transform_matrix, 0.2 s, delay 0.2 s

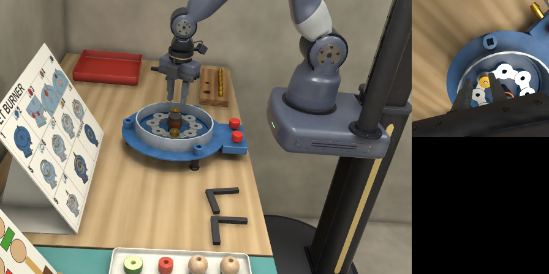R 455 12 116, 0 0 -100, -87 49 0, 32. Base. Camera 486 1201 701, -9 -86 -51, -99 4 11
matrix: -0.486 -0.874 -0.001 0.455 -0.874 0.486 -0.001 0.012 0.002 0.001 -1.000 0.116; gripper: 0.032
base: 0.000 0.000 0.000

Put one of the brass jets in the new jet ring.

matrix: -0.226 -0.974 -0.001 0.433 -0.974 0.226 0.001 -0.060 -0.001 0.001 -1.000 0.121
